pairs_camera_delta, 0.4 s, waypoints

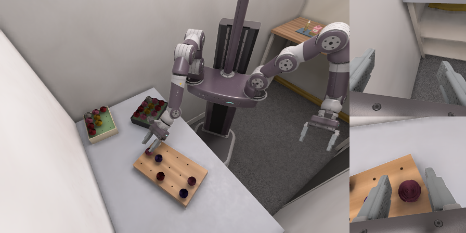R -137 151 907, -59 80 12, -65 -56 51, 52. L 642 124 805, -34 94 9, -60 -29 74, 94. Base. Camera 904, -5 -64 -77

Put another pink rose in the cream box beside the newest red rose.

R: position x=+5 y=+6 z=+4 rotation rx=+0.1 ry=-0.1 rz=-0.8 | L: position x=+0 y=+0 z=+0 rotation rx=-0.1 ry=+0.0 rz=+0.0 | base forward=+0 left=+0 turn_left=+0.0
